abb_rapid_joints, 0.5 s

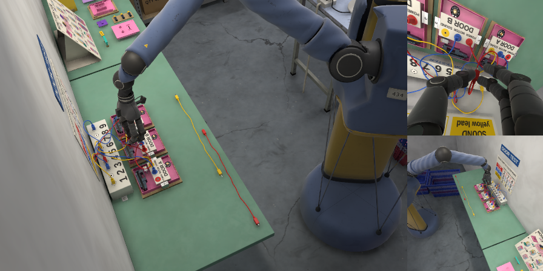R joints 25 127 -66 90 -38 33 31, 296 -1042 176, 22 -5 -97, 63 77 10, 8, tips 0 -10 173, 15 26 178, -15 15 177. Torso joints 608. Base. Camera 1211 -521 1375, -61 -15 -78, -14 99 -8
MoveAbsJ [24.5,127.4,-66.1,90.3,-38.1,32.8,30.9], vmax, fine, tool0;
g_MoveTo 8.2;
Set_thumb [0.0,-10.1,173.5];
Set_index [15.2,26.3,178.1];
Set_middle [-15.2,14.9,177.0];
Set_torso [608.0];
Set_base [0.0,0.0,0.0];

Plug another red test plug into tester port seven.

MoveAbsJ [27.5,126.3,-76.2,84.8,-24.6,21.3,18.4], vmax, fine, tool0;
g_MoveTo 0.0;
Set_thumb [0.0,2.2,167.7];
Set_index [15.2,26.1,178.0];
Set_middle [-15.2,-3.7,168.7];
